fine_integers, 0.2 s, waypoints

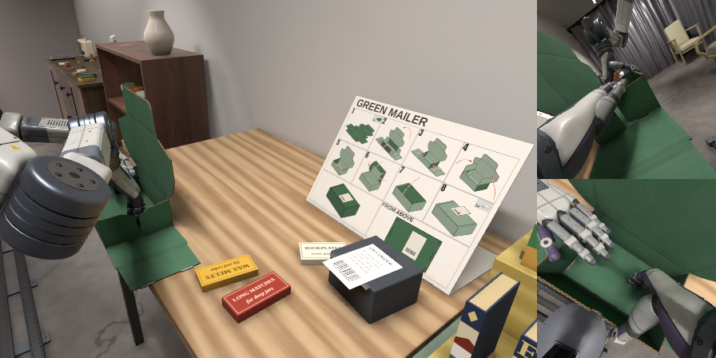R 384 -89 845, -44 21 -87, 89 3 -45, 96, tips 15 -7 123, 21 104 125, 4 105 125, -13 105 122, -28 102 104. L 436 66 812, -17 -51 -84, 11 84 -54, 30, tips 57 -103 75, 27 -144 97, 4 -153 101, -17 -145 97, -39 -121 88. Base. Camera 209 -900 1293, 56 70 -44, 78 -63 0
38380,-8929,84490,-18945,-18541,2362,9600,1531,-720,12267,2122,10383,12480,407,10452,12527,-1286,10459,12155,-2798,10184,10367,43587,6644,81203,-2337,-28783,8261,3017,5726,-10327,7450,2672,-14355,9674,444,-15334,10136,-1724,-14510,9717,-3875,-12062,8827,0,0,0

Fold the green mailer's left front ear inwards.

37970,-8993,83672,-18783,-18251,2649,9578,1361,-559,12310,2128,10378,12482,335,10425,12521,-1427,10472,12197,-2846,10421,10236,43620,6699,80628,-2215,-28661,8120,2992,5389,-10416,7543,2694,-14312,9690,451,-15336,10132,-1805,-14443,9772,-4136,-12323,8293,0,0,6
